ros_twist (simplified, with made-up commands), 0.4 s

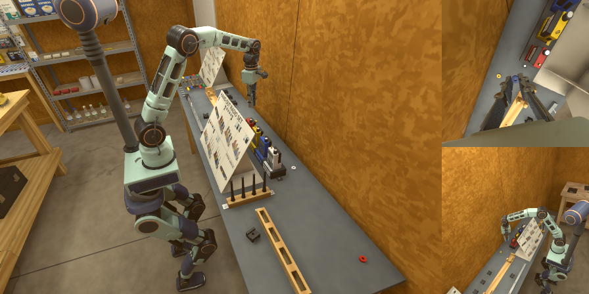R 549 171 1026, 1 0 -100, -77 -63 -1, 17. Base. Camera 111 -833 1590, 19 77 -61, 95 -30 -9

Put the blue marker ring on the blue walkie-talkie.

twist: {linear: {x: -0.057, y: -0.272, z: 0.055}, angular: {x: 0.00, y: 0.01, z: -0.05}}
gripper: {position: 0.000}
cmd_vel: {linear: {x: 0.000, y: 0.000}, angular: {z: 0.000}}
